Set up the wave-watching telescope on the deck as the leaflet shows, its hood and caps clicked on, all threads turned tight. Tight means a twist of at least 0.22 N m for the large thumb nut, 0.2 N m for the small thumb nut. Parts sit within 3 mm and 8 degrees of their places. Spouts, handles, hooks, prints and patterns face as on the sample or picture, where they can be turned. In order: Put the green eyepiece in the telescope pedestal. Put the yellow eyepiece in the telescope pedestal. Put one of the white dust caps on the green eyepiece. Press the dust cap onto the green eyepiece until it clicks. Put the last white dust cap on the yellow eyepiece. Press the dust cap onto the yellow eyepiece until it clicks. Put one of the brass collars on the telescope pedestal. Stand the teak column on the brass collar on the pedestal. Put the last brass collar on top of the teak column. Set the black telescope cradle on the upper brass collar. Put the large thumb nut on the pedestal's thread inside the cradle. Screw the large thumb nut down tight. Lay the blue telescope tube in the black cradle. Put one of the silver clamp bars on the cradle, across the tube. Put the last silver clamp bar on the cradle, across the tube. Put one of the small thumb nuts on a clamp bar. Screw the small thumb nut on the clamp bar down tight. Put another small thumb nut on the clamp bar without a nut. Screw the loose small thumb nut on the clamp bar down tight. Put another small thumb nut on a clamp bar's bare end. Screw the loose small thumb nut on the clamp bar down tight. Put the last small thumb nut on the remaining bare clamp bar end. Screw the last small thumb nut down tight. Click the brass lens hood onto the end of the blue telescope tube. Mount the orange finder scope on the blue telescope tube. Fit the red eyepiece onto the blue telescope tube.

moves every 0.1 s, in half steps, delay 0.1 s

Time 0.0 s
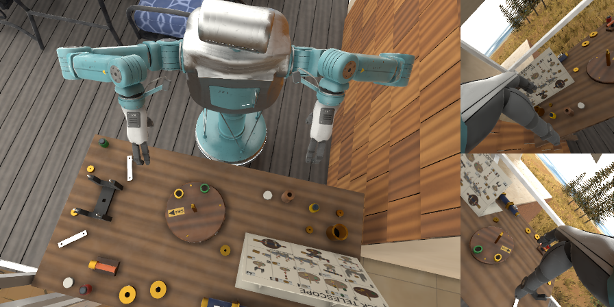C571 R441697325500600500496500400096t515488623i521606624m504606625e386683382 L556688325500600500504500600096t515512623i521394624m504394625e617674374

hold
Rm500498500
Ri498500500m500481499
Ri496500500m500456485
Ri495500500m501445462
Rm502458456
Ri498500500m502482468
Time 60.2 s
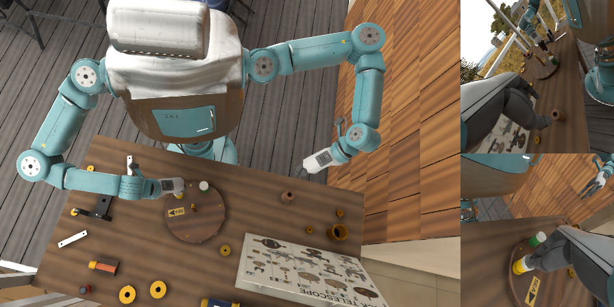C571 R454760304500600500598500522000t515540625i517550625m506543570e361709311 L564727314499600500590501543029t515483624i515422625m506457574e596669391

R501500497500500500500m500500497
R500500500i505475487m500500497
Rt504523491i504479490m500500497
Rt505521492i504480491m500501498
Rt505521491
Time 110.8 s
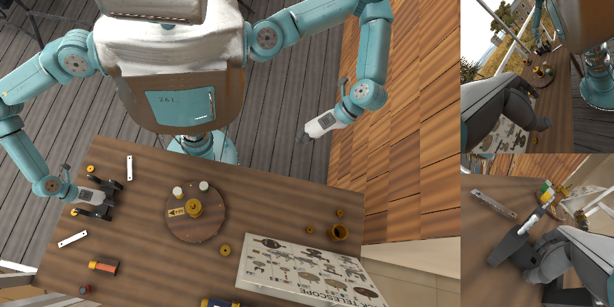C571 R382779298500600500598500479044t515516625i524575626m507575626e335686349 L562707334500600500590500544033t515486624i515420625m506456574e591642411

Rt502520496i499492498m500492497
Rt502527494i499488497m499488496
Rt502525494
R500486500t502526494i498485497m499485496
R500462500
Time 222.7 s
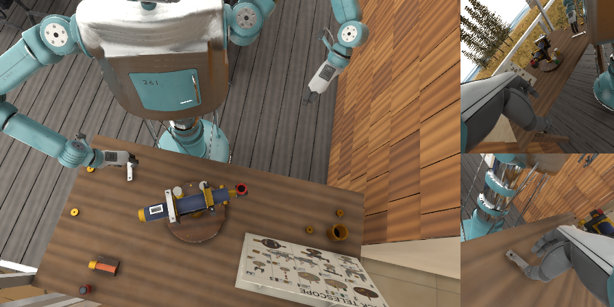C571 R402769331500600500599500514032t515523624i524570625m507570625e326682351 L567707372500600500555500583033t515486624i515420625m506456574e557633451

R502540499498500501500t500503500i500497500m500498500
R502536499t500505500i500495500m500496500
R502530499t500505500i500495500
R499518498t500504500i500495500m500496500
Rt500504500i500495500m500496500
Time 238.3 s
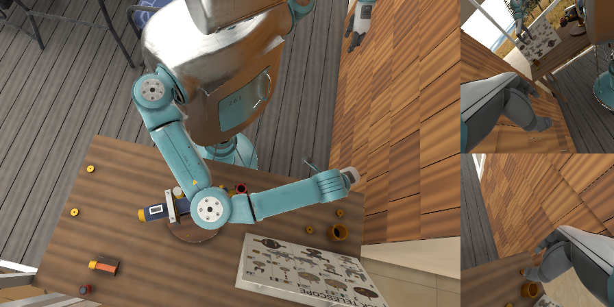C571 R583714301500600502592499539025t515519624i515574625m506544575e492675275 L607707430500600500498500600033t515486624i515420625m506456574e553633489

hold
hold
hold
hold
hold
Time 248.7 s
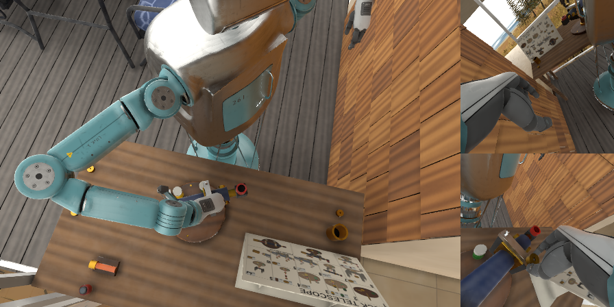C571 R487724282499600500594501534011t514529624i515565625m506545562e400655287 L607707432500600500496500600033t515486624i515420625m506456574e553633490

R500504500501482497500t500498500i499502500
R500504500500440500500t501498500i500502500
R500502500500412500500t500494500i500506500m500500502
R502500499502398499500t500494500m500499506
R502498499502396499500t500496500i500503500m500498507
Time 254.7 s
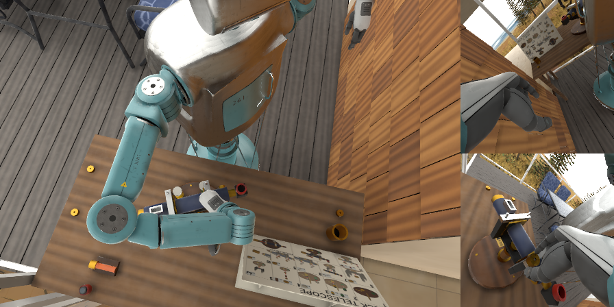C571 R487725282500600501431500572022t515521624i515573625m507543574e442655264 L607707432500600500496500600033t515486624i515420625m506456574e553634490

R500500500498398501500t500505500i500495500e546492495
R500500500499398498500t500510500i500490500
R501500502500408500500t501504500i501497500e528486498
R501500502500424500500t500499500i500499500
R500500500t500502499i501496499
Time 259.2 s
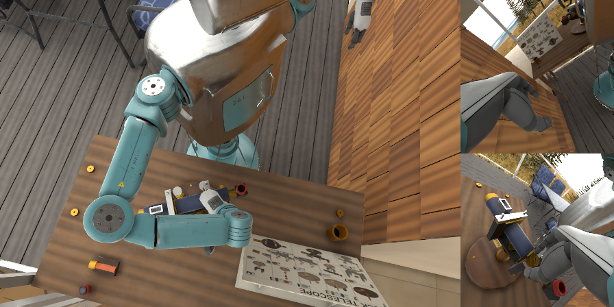C571 R487725282500600500437500578022t515521624i515573625m506543574e440656264 L607707432500600500496500600033t515486624i515420625m506456574e553633490

R502500499499398498500t500502500i500498500e552486494
R500502500500398500500t500507500i500493500
R498500501500400500500t500502500i500497500
R500500500500414500500t500504500i500496500m500500499
R501500502500438500500t500500501i500499500m500500501
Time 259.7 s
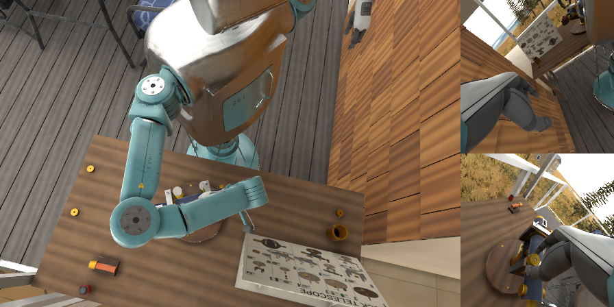C571 R487725282500600500400500498016t515525624i515569625m506543574e452654262 L607707432500600500496500600033t515486624i515420625m506456574e553633490

R500500500500488500500t500503500i500496500m500500501e504492500
R500500500500536500500t500504500i500496500
R500500500500578500500t500505500i500496500
R500500500500602500500t500502500i500499500
R500500500500614500500t501506498i501493498m500500499
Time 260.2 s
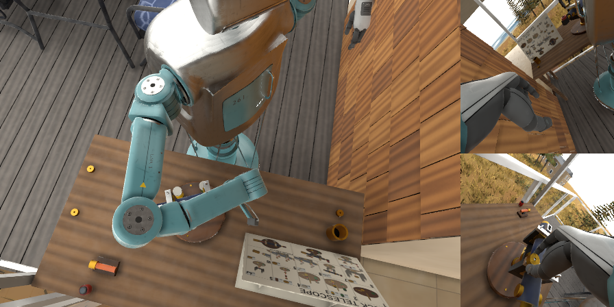C571 R487725282500600500400500499012t515527624i515566626m507543575e452653262 L607707432500600500496500600033t515486624i515420625m506456574e553633490

R500500500500616500500t502512496i502487496m500500497e448506506
R500500500500614500500t502516495i502483494
R500500500500614500500i502484495m500500497
R500500500500614500500m500500497e416508522
R500500500500614500500m500500497
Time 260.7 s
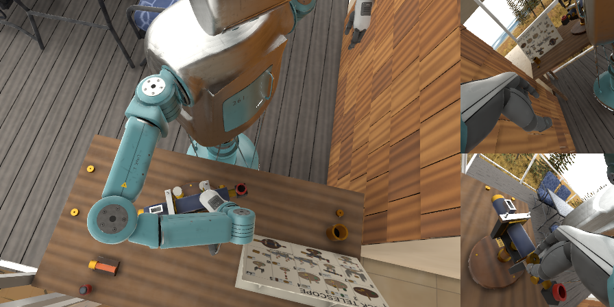C571 R487725282500600500446500584010t515529624i515565625m507543572e438656264 L607707432500600500496500600033t515486624i515420625m506456574e553634490

R500500500500614500500m500500497
R500500500500614500500m500500497
R500500500500614500500
R500500500500614500500t503515496m500500497
R500500500500614500500
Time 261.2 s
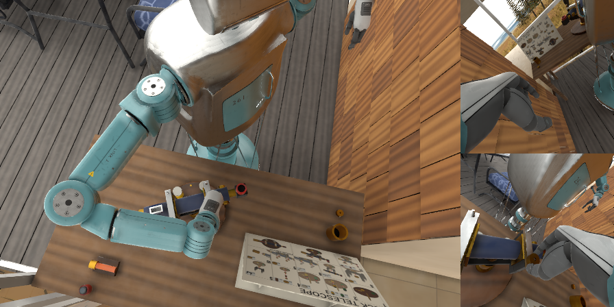C571 R487725282500600500535500594010t515529624i516564625m507543567e414659275 L607707432500600500496500600033t515486624i515420625m506456574e553633490

R500500500500610500500t502512497i501489497
R500498500501594497500t500504499i500496499m500500501e444510565
R500498500501570497500t500499500i500501500
R502498499502540499500t500499500
R500500500t500498500i500502500m500500501
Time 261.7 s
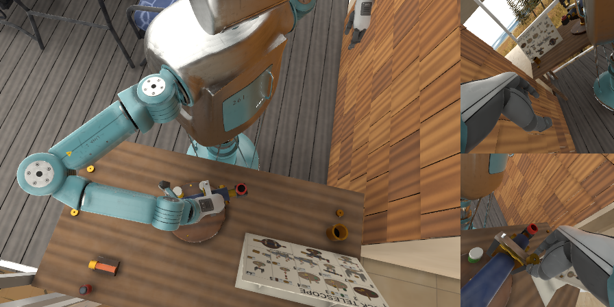C571 R487725282500600500597500524012t514528624i515566625m507543566e397662291 L607707432500600500496500600033t515486624i515420625m506456574e553633490

R500500500500502500500t500498500i500502500
Rt500495500i500505500m500500502
Rt501495500m500500504
Ri500504500m500500505
Rm499500505
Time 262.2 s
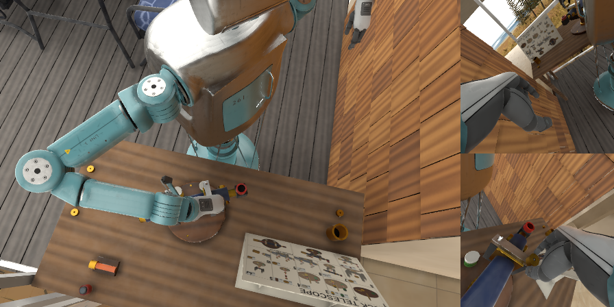C571 R488725282500600500598500518018t514524624i515570625m507543568e396662292 L607707432500600500496500600033t515486624i515420625m506456574e553633490

R500500500500492500500
R500502500500478500500m500500502
R500502500498452501500
R500502500498424501500
R502500499500404500500
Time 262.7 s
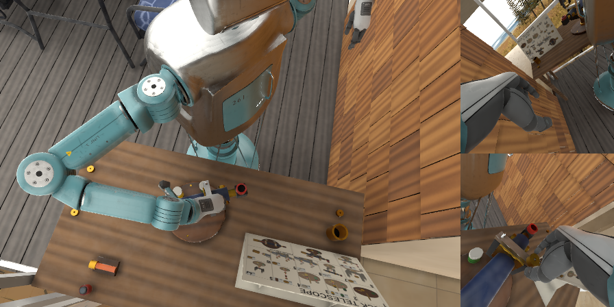C571 R487725282500600500594500534022t515521624i515573625m506543573e398661289 L607707432500600500496500600033t515486624i515420625m506456574e553633490

R502500499502398499500m500500501
R502500499500396500500e582484433
R500500500500396500500
R500498500498396501500
R500500500500398500500e590490455
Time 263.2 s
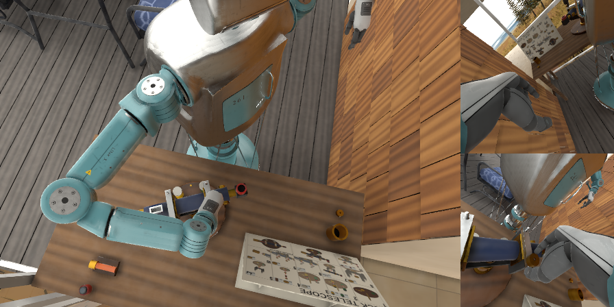C571 R487725282500600500533500594022t515521624i515573625m507543574e417658273 L607707432500600500496500600033t515486624i515420625m506456574e553633490

R500500500500398500500
R500500500500398500500
R500502500500396500500e575488477
R500500500498398501500
R500500500498398501500
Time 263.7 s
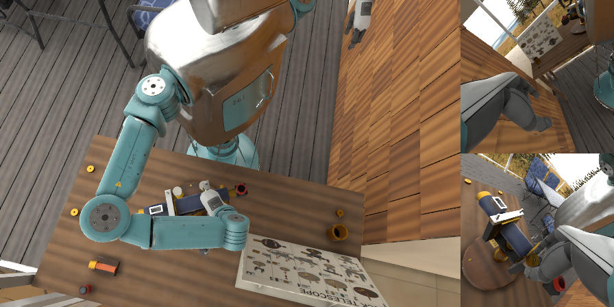C571 R487725282500600501445500583022t515521624i515573625m507543574e438656264 L607707432500600500496500600033t515486624i515420625m506456574e553633490

R500500500500398500500e553492491
R500500500500398500500t500505500i500496500
R500500500500398500500t500510500i500490500
R502500499500406500500t500503500i500497500e530490499
R500500500500422500500
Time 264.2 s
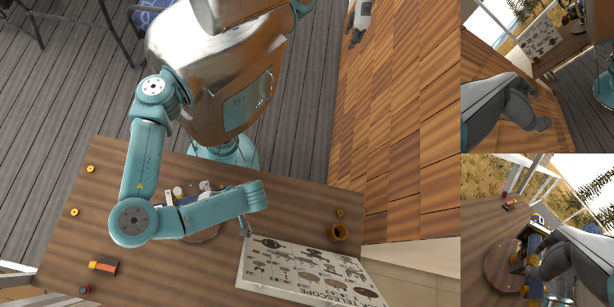C571 R487725282500600500401500516019t515523624i515571625m507543574e451654262 L607707432500600500496500600033t515486624i515420625m506456574e553634490

Rt500502499i500497499
R500500500500512500500t501509498i501490498m500500498
R500500500500560500500t501515496i502484496m500500497
R500500500500594500500t501515496i502485496m500500497
R500500500500610500500m500500497e466506502
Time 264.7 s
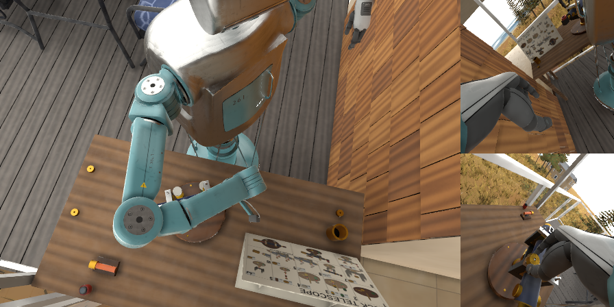C571 R487725282500600500400500490011t515529623i516565625m507543573e452653262 L607707432500600500496500600033t515486624i515420625m506456574e553633490

R500500500500614500500t503514496m500500497
R500500500500614500500m500500497
R500500500500614500500m500500497e433506512
R500500500500614500500
R500500500500614500500m500500497
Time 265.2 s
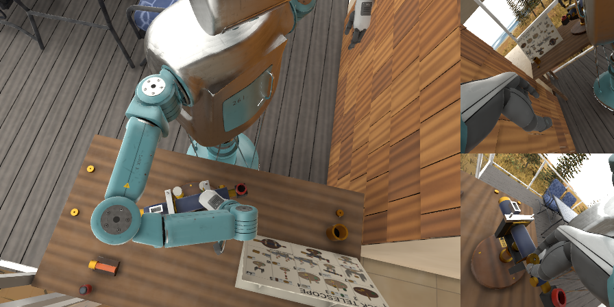C571 R487725282500600500438500579010t515529623i516565625m507543568e440656264 L607707432500600500496500600033t515486624i515420625m506456574e553633490

R500500500500614500500
R500500500499614498500m500500497
R500500500499614498500
R500500500500614500500
R500500500500614500500m500501499
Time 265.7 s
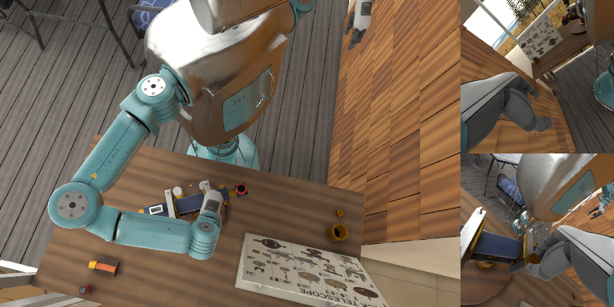C571 R487725282500600500535500594010t515529623i515565625m507543564e416659273 L607707432500600500496500600033t515486624i515420625m506456574e553633490

R500500500500614500500
R500500500502604499500t501507498i501493498e433512570
R500500500502584499500t500499500i500499500m500499501
R500500500500554500500i500501500
R500500500500526500500t500499500i500502500
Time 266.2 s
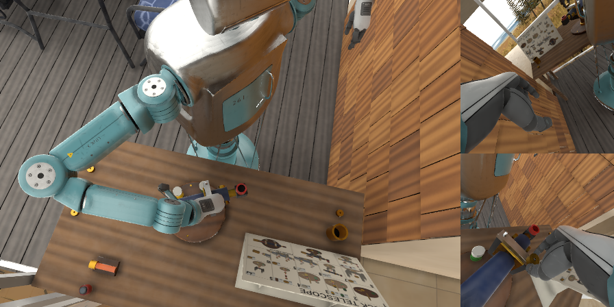C571 R487725282500600500596500528012t515528623i515565625m507544563e398662290 L607707432500600500496500600033t515486624i515420625m506456574e553634490

Rt500498500i500502500
Rt500497500i500502500
Rt500496500i500503500
Ri500504500m500500503
Rt500497500m500500506
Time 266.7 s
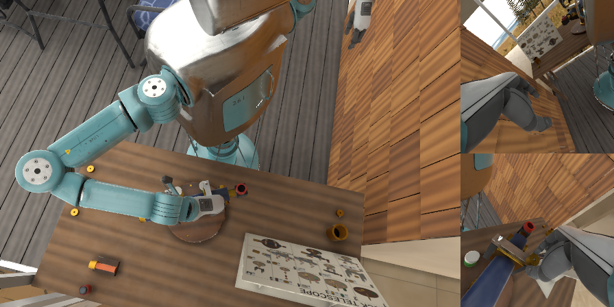C571 R487725282500600500599500517016t515525624i515569625m507543564e396662291 L607707432500600500496500600033t515486624i515420625m506456574e553634490

R500500500500496500500t500498501i500503500m500500506
R500500500500484500500m499500506
R500500500500468500500m499501504
R502502499500438500500m500501503
R500502500500412500500
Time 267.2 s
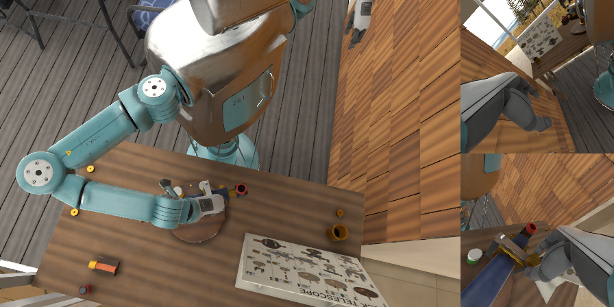C571 R487725282500600500596500528022t515521624i515573625m506543572e398661290 L607707432500600500496500600033t515486624i515420625m506456574e553634490

R502500499500400500500m500500501
R502500499500396500500e577486432
R500500500500396500500
R500500500500396500500e588482443
R500500500500396500500
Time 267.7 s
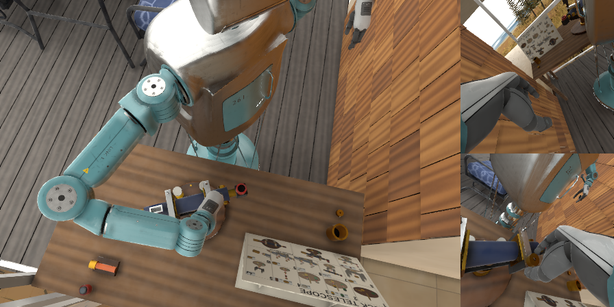C571 R487725282500600500542500591022t515521625i515573625m506543574e414659275 L607707432500600500496500600033t515486624i515420625m506456574e553633490

R502498499500398500500
R500500500500398500500e582490468
R500502500500398500500
R500500500497396499500e572486481
R500500500498398501500
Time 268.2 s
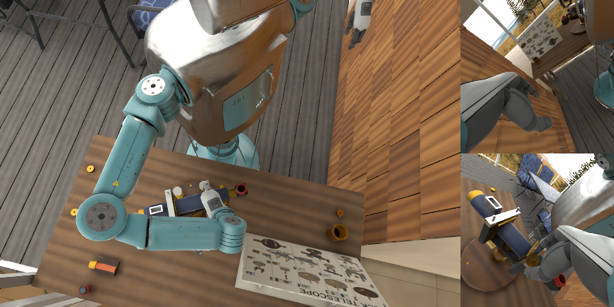C571 R487725282500600501453499588022t515521625i515573625m506543574e436656265 L607707432500600500496500600033t515486624i515420625m506456574e553633490

R500500500500398500500
R500502500500398500500t501503500i500498500e550494493
R500500500500398500500t501506500i500493500
R501498502500400500500t500505500i500490500e534488498
R501500502500414500500t500505500i500496500
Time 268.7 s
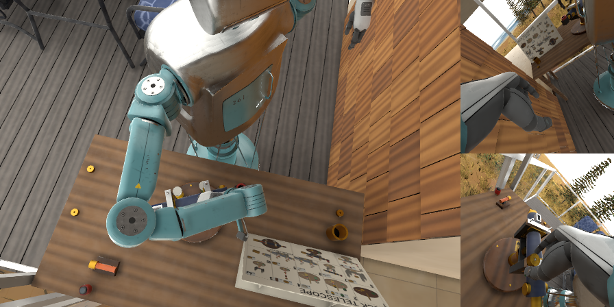C571 R487725282500600500401500516018t515524625i515571625m506543574e450654262 L607707432500600500496500600033t515486624i515420625m506456574e553633490

R500500500500438500500t500505500i500496500
R500500500500486500500t500502499
R500500500500536500500t500508498i501491498m500500498
R500500500500578500500t501514496i502485496m500500497
R500500500500604500500t501516495i502483494m500500497e472504502
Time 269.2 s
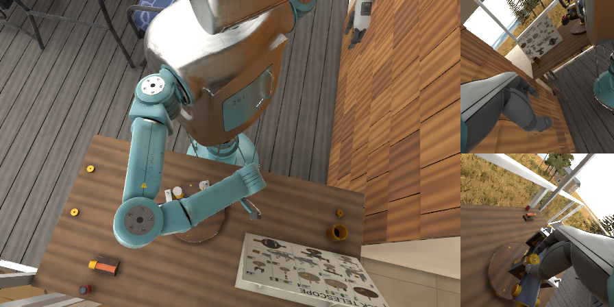C571 R487725282500600500401500483012t515528624i515566626m506543573e453654262 L607707432500600500496500600033t515486624i515420625m506456574e553633490

R500500500500614500500t502517495i502483494m500500497
R500500500500614500500m500500497
R500500500500614500500m500500497e439504510
R500500500500614500500m500500497
R502500499500614500500
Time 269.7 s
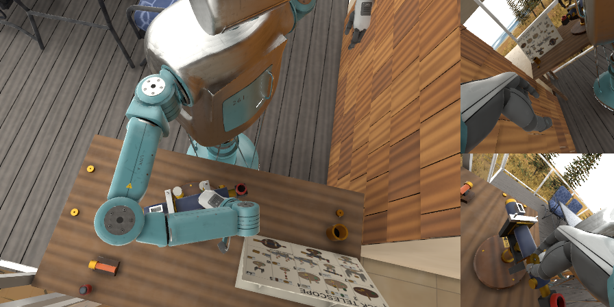C571 R487725282500600500431500572010t515529624i515564625m506544569e442655264 L607707432500600500496500600033t515486624i515420625m506456574e553633490

R500500500500614500500m500500497
R500500500500614500500
R500500500500614500500m500500497
R500500500500614500500
R500500500499614498500
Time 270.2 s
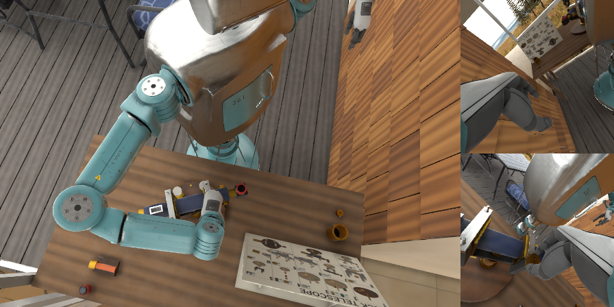C571 R487725282500600500525500597010t515529624i515564625m506544565e419659272 L607707432500600500496500600033t515486624i515420625m506456574e553633490

R500500500499614498500m500501499
R500498500500610500500t502513497i502487497
R500498500502594499500t501504499i501496499e446512561
R500500500502570499500t500499500i500501500m500499501
R502500499499540498500t500499500
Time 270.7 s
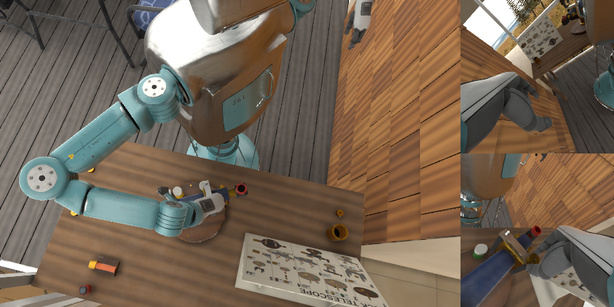C571 R487725282500600500594500534011t515529624i515565625m506545563e399661288 L607707432500600500496500600033t515486624i515420625m506456574e553634490

Rt500498500i500501500
R500500500500502500500t500498500i500502500
Rt501495500i500506500m500500501
Rt501495500m500500506
hold
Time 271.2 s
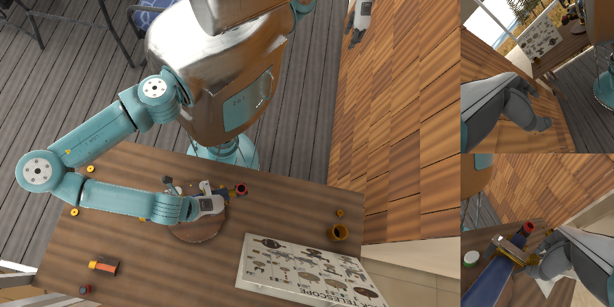C571 R488725282500600500598500517016t515525624i515568625m506543564e396662292 L607707432500600500496500600033t515486624i515420625m506456574e553634490

Rm500500506
R500500500500492500500i500501500m500500505
R500500500500478500500m500500504
R500500500500452500500
R500502500500424500500
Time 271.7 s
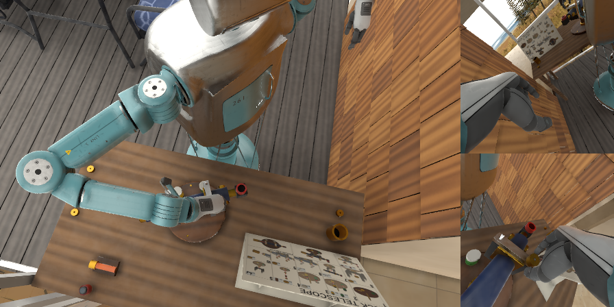C571 R487725282500600500597500524022t515521624i515573625m506543573e397662291 L607707432500600500496500600033t515486624i515420625m506456574e553634490

R502502499500404500500
R502500499500398500500e574486430
R502498499500396500500m500500501
R500500500500396500500e587482439
R500502500500396500500
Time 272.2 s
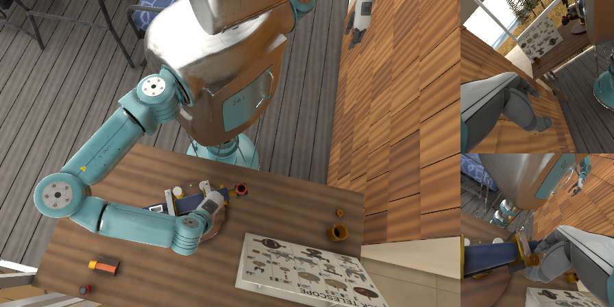C571 R488725282500600500550500586022t515521624i515573625m506543574e412659276 L607707432500600500496500600033t515486624i515420625m506456574e553633490

R499500498498398501500
R500500500498398501500e587490463
R500500500500396500500
R500500500500396500500e575486477
R500500500500398500500
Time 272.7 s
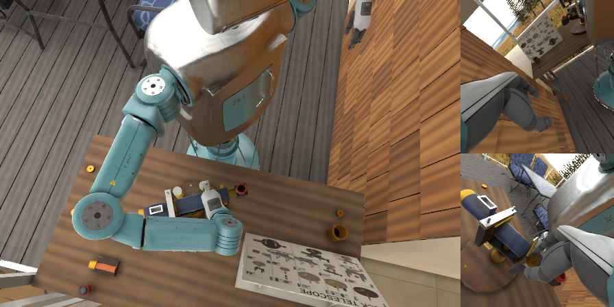C571 R487725282500600500470500595022t515521624i515573625m506543574e434657265 L607707432500600500496500600033t515486624i515420625m506456574e553633490

R500500500500398500500
R501500502500398500500e558488492
R501500502500398500500t500506500i500494500
R500500500500398500500t500510500i500490500
R500500500500406500500t500505499i500496499m500500499
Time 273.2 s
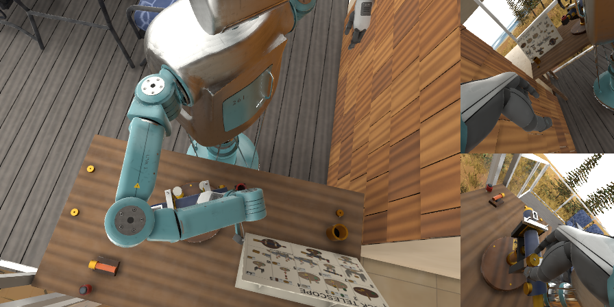C571 R487725282500600501403500525021t515522624i515572625m506543574e450654263 L607707432500600500496500600033t515486624i515420625m506456574e553633490

R500500500500422500500t500501500i500499500m500501500
Rt500503499i501495499
R500500500499512498500t500510498i501489498m500500498
R500500500499560498500t501516496i502483495m500500497e492498501
R500500500500594500500t501516496i502483495m500500497
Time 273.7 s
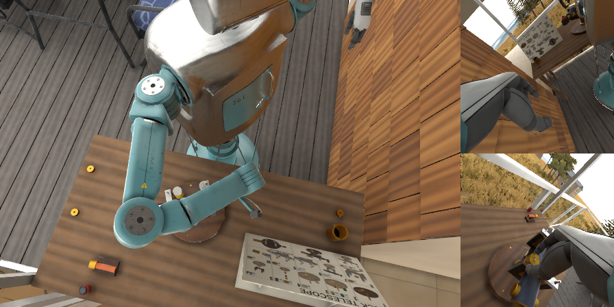C571 R487725282500600500403500477012t515528624i516565625m507544574e453654262 L607707432500600500496500600033t515486624i515420625m506456574e553633490

R500500500500610500500t502516496m500500497
R500500500500614500500m500500497
R500500500500614500500m500500497e442508508
R500500500500614500500m500500497
R500500500500614500500
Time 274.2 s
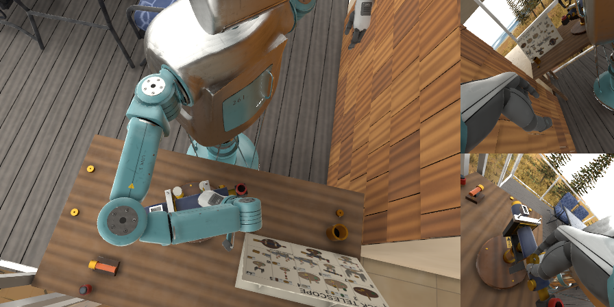C571 R487725282500600500423500564010t515529624i515564625m507544569e443656263 L607707432500600500496500600033t515486624i515420625m506456574e553633490

R500500500502614499500m500500497e415504525
R500500500502614499500
R500500500500614500500m500500497
R500500500500614500500
R500500500500614500500
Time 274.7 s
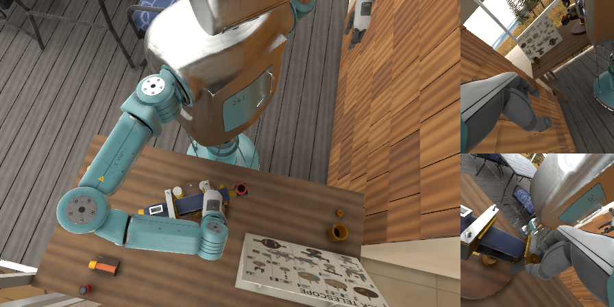C571 R487725282500600500515500599010t515529624i515564625m507544565e421658271 L607707432500600500496500600033t515486624i515420625m506456574e553634490

R500500500500614500500m500501499
R500500500500614500500
R500500500502604499500t501508498i501492498
R500500500502584499500t500499500i500499500m500499501
R500500500500554500500i500501500
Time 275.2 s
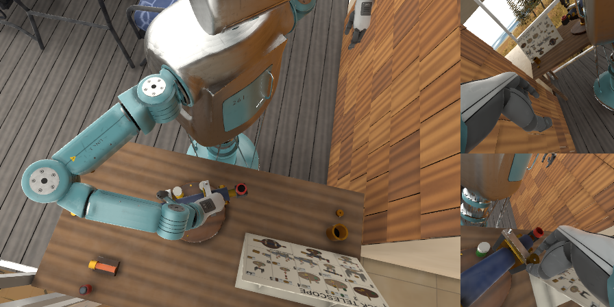C571 R487725282500600500591500541011t515529624i515565625m507545563e400661287 L607707432500600500496500600033t515486624i515420625m506456574e553634490

R500500500500526500500t500498500i500501500
Rt500498500i500502500
R500500500t500498500i500502500
Rt501494500i500506500m500500504
Rt501495500m500500506
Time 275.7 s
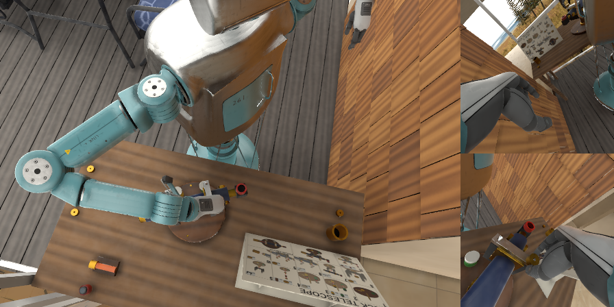C571 R487725282500600500599500517015t514526624i515568625m507544564e396661291 L607707432500600500496500600033t515486624i515420625m506456574e553633490

Rm499500506
R500500500500496500500m499500506
R500500500500484500500
R500500500500468500500
R500502500500438500500m500500502
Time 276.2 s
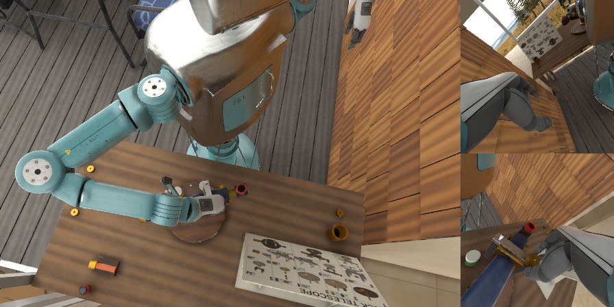C571 R487725282500600500598500522022t515521624i515573626m506543572e397661291 L607707432500600500496500600033t515486624i515420625m506456574e553633490

R500502500500412500500
R502500499500400500500
R502500499500396500500e575488433
R500500500500396500500
R500498500500396500500e588484443
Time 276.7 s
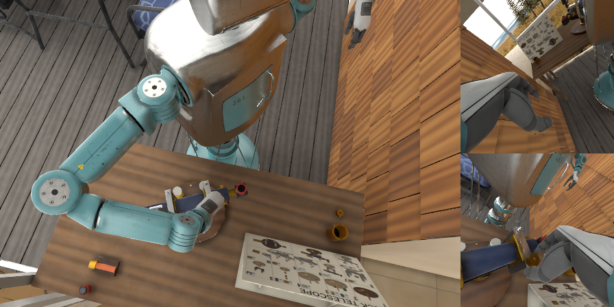C571 R487725282500600500558500581022t515521624i515573626m506543574e410660278 L607707432500600500496500600033t515486624i515420625m506456574e553633490

R500500500500398500500
R501500497500398500500e587484459
R500500500500396500500
R500500500500396500500
R501500502500398500500
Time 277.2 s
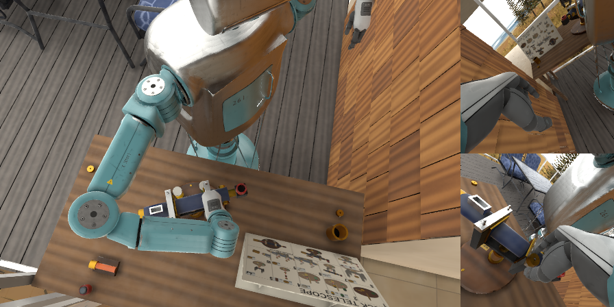C571 R487725282500600500470500595022t515521624i515573626m506543574e432656266 L607707432500600500496500600033t515486624i515420625m506456574e553633490

R500500500498398501500e566492486
R500500500497398499500
R502500499500398500500t500503500i500497500e554486493
R501502502500398500500t500508500i500491500
R500500500500400500500t500502500i500497500
